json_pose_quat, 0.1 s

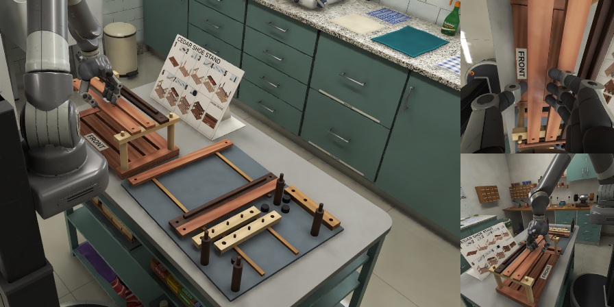R 422 421 203, 13 -1 -99, 99 0 13, 37, tips 0 -31 175, 30 29 178, 0 29 178, -30 29 178. Base. Camera -329 -988 1131, 57 57 -59, 74 -67 8
{"arm": {"position": [0.422, 0.421, 0.203], "rotation": [0.048, 0.705, 0.706, 0.044], "gripper": 0.037, "thumb": [0.000, -0.031, 0.175], "index": [0.030, 0.029, 0.178], "middle": [0.000, 0.029, 0.178], "ring": [-0.030, 0.029, 0.178]}, "base": [0.000, 0.000, 0.000]}

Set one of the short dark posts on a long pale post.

{"arm": {"position": [0.425, 0.415, 0.218], "rotation": [0.048, 0.705, 0.706, 0.043], "gripper": 0.039, "thumb": [0.000, -0.032, 0.176], "middle": [0.000, 0.030, 0.178], "ring": [-0.030, 0.030, 0.178]}}
